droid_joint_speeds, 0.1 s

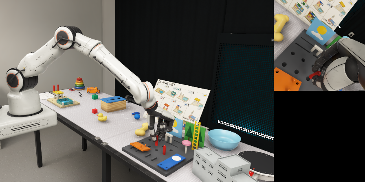R joints 61 47 80 35 52 -107, 502 -539 89, 0 0 -100, 100 -1 0, 4, tips 22 52 176, 34 79 178, 9 75 178, -14 58 86, -31 57 78. Torso joints 518. Base. Camera -280 -1204 587, 67 70 -25, 73 -68 3

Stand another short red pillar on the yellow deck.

[-0.05, -0.38, 0.20, -0.18, 0.20, 0.05, 1.00, 0.000, 0.000, 0.000, 0.000, 0.000, 0.000, 0.000, 0.000, 0.000, 0.000, 0.000, 0.000, 0.000, 0.000, 0.000, -0.001, 0.000, 0.000, 0.00]
